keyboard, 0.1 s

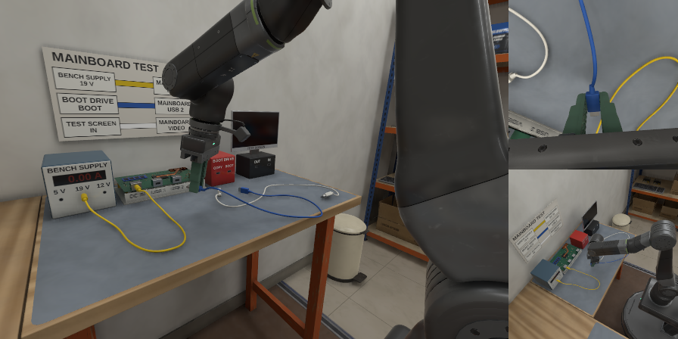R -129 184 523, -17 98 3, -17 0 -99, 16. Base. Camera 263, 1 26 97, 100 -3 0

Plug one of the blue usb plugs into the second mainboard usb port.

> a5 f1 w9 e4 x8
